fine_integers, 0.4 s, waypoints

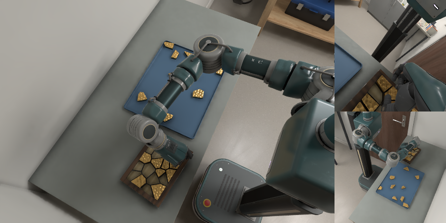R 369 98 919, 0 0 -100, -100 -9 0, 21, tips 17 22 107, 17 72 108, 7 43 74, -10 40 66, -22 39 60. Base. Camera 299 309 1759, 19 -38 -91, -89 -45 0
36877,9812,91880,-23174,21187,-19,2064,1702,2205,10705,1672,7223,10790,664,4316,7394,-962,4005,6572,-2151,3886,5969,0,0,0

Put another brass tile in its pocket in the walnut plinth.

36643,-4833,91886,-22802,21619,84,1843,1714,2359,10682,1672,6986,10791,564,4316,7394,-961,3986,6507,-2051,3886,5969,-4,3,0
